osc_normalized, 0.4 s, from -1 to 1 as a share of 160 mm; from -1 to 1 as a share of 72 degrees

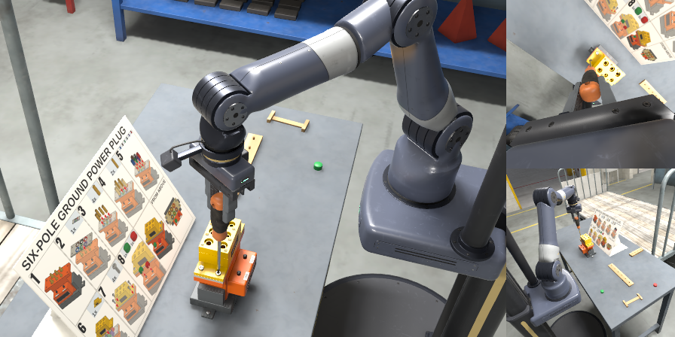R 406 395 1123, 0 0 -100, 84 -54 0, 31. Base. Camera 187 1100 1893, 17 -72 -68, -96 -27 4

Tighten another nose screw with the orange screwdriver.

[-0.009, 0.023, -0.001, -0.004, 0.000, -0.712, 0.61, 0.000, 0.000, 0.000]
